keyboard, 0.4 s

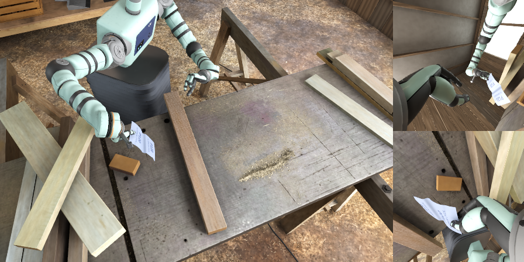R -236 808 568, 53 61 60, -75 66 -2, 0, tips 13 34 103, 14 44 104, 5 38 53. L -39 839 811, -39 28 -88, 30 94 16, 13, tips 13 -21 105, 13 -58 105, 5 -36 62. Camera 1002, 0 81 58, 100 0 0

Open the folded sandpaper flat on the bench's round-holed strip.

R> d2 f7 s26 e16 j1
